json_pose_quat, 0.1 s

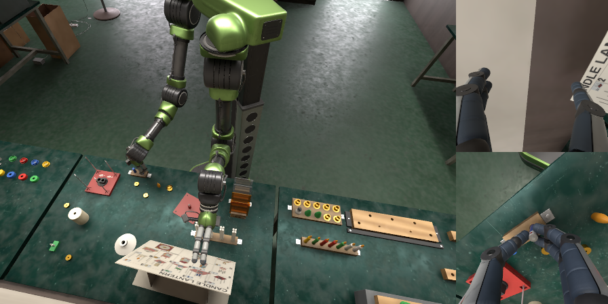R 489 24 51, 0 0 -100, -45 89 0, 5, tips 0 -12 146, 12 10 148, -12 10 148. L 339 665 410, 49 86 -14, -8 -12 -99, 126, tips 0 75 145, 12 -74 147, -12 -74 147. Base. Camera 344 823 1176, -25 -52 -81, -92 40 3
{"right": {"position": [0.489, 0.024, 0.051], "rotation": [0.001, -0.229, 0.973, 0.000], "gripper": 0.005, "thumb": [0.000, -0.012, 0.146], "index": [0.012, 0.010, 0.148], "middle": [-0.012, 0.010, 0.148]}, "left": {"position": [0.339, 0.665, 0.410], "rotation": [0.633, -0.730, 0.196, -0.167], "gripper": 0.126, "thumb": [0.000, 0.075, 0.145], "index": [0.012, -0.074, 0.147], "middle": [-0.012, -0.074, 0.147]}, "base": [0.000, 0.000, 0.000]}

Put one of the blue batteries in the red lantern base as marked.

{"right": {"gripper": 0.000, "thumb": [0.000, -0.007, 0.144], "index": [0.012, 0.007, 0.146], "middle": [-0.012, 0.007, 0.146]}}
